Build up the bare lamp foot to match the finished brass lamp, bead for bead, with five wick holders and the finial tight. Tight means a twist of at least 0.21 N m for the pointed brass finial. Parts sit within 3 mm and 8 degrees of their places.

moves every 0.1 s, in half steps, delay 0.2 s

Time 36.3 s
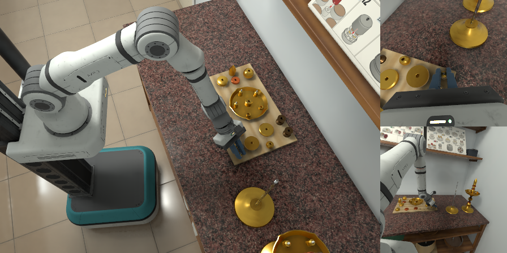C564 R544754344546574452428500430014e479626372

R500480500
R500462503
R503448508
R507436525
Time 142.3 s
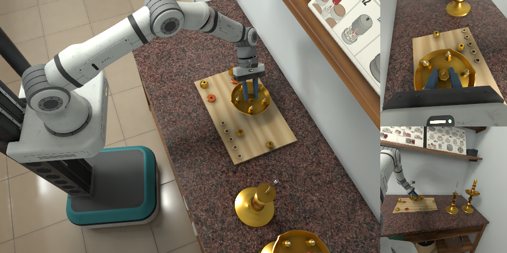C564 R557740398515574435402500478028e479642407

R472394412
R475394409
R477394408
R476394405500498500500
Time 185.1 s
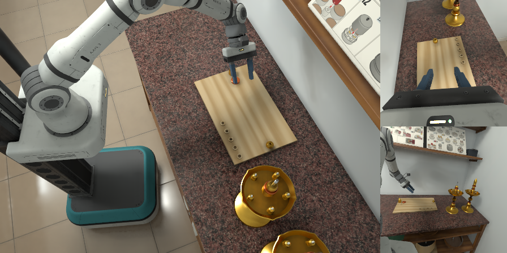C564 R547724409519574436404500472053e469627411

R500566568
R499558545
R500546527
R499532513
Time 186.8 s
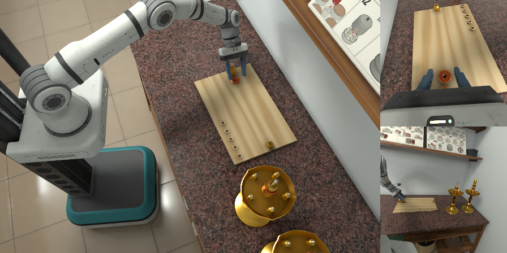C564 R547751431519574436404500472053e472655426

R499520499
R500510500
hold
hold
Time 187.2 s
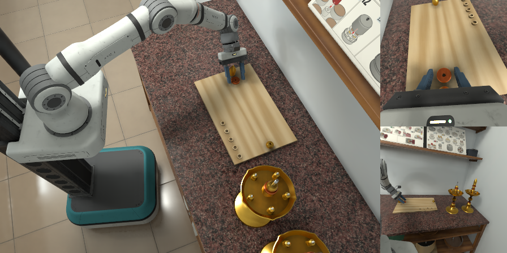C564 R547757431519574436404500472053e473660426

R497498500500500500473
hold
R500500500
hold
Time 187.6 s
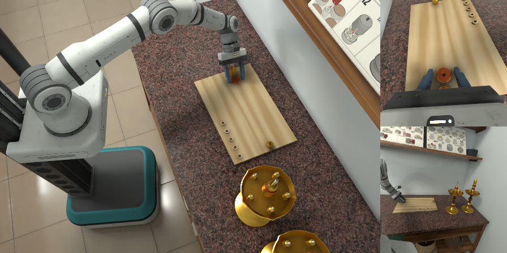C564 R546757431519574436404500472052e473660426

hold
hold
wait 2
R500492500
R500480500
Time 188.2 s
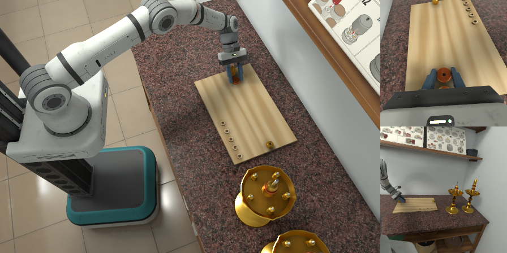C564 R546757431519574436404500472037e473660426

R500462497
R498446493
R499430477
R501420457
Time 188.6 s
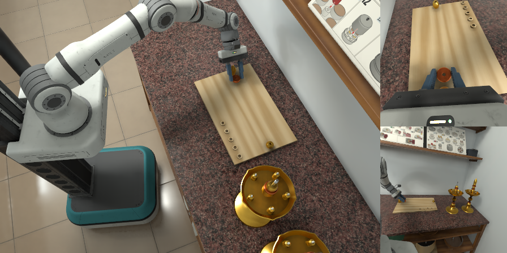C564 R546752431519574436404500472037e473657426

R502416431
R499418409
R500418394
R500418385
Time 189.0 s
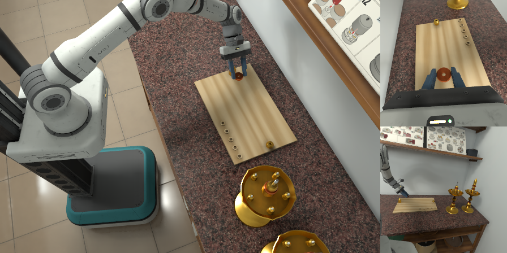C564 R547736420519574436404500472037e472641420

R501418384
R501420384
R501420384
R500422383
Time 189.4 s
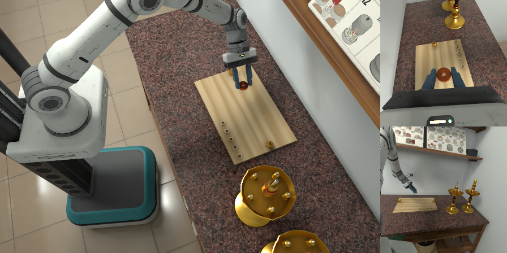C564 R547722400519574436404500472037e469622406

R500422383
R502422382
R502424382
R504426381
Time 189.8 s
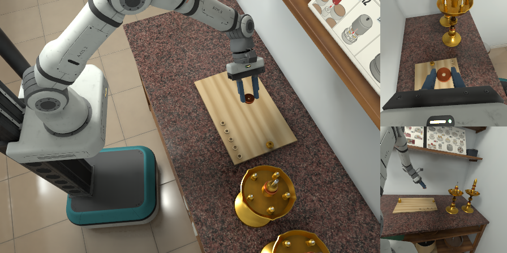C564 R547704373519574436404500472037e464609392

R502428380500500500500
R504428378
R505430377
R506434375
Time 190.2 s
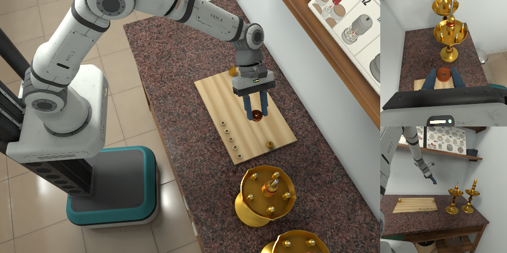C564 R547689348519575436404500472037e458600378

R507440378
R508448379
R510458386
R510472398
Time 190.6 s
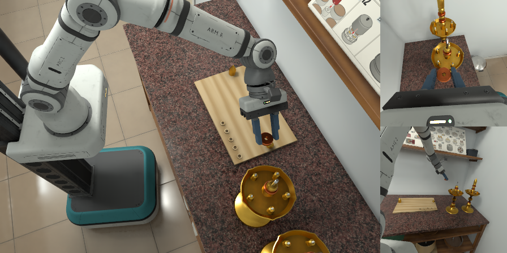C564 R549676322519575436404500472037e454596367

R511488415
R511500432
R508510453
R506514470
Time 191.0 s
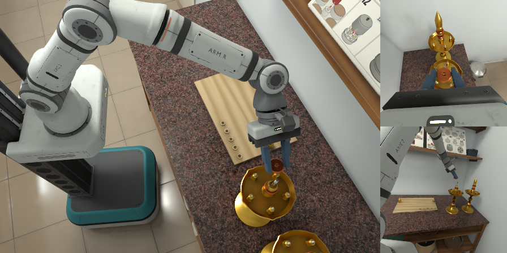C564 R551672302519574436404500472037e454597358

R502514486
R501510496
hold
hold
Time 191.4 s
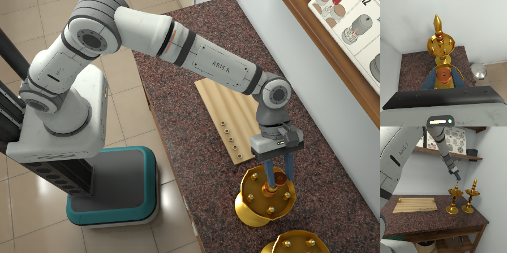C564 R552675297519574436404500472037e456599354

hold
R500504500
R501508501
R501512501
R501510501
